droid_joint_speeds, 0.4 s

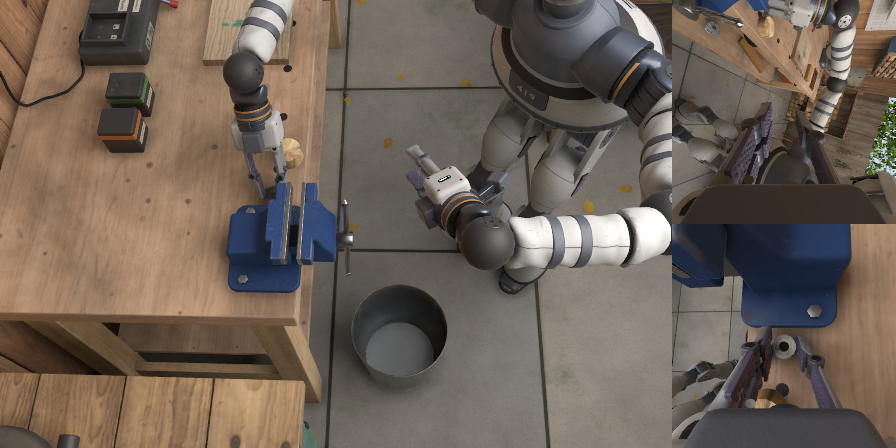R joints 123 44 71 75 -60 -60 -20, 560 -198 886, 27 43 -86, 71 -69 -12, 30. L joints 129 35 84 72 -17 -82 24, 418 43 1088, -30 -82 -49, -9 -49 87, 30. Torso joints 410. Camera 839 435 2064, -24 -37 -90, -74 67 -8

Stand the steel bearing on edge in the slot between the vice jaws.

[0.35, 0.18, 0.05, 0.26, 0.13, -0.29, -0.02, 1.00, 0.00, 0.00, 0.00, 0.00, 0.00, 0.00, 0.00, 0.75, 0.000]
